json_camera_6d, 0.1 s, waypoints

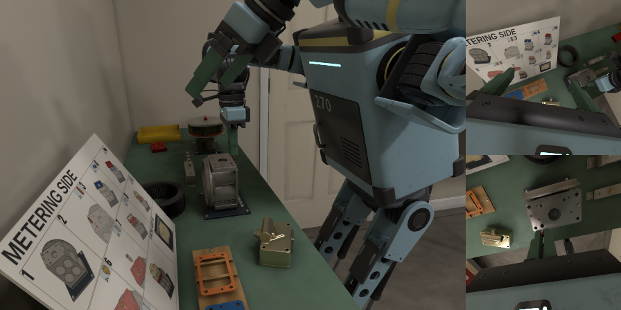R 0 -13 787, 3 94 35, -19 -34 92, 5. L -31 -114 467, -59 65 49, 36 -33 87, 110. Base. Camera 1276, -3 -94 -35
{"right": {"position": [0.000, -0.013, 0.787], "rotation": [-0.981, 0.093, -0.171, -0.193, -0.335, 0.922], "gripper": 0.005}, "left": {"position": [-0.031, -0.114, 0.467], "rotation": [-0.724, -0.689, 0.045, 0.365, -0.326, 0.872], "gripper": 0.110}, "base": [0.000, 0.000, 0.000]}

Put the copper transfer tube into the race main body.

{"right": {"position": [-0.006, -0.005, 0.789], "rotation": [-0.981, 0.089, -0.174, -0.194, -0.339, 0.920], "gripper": 0.000}, "left": {"position": [-0.031, -0.113, 0.467], "rotation": [-0.724, -0.688, 0.045, 0.365, -0.326, 0.872], "gripper": 0.110}, "base": [0.000, 0.000, 0.000]}
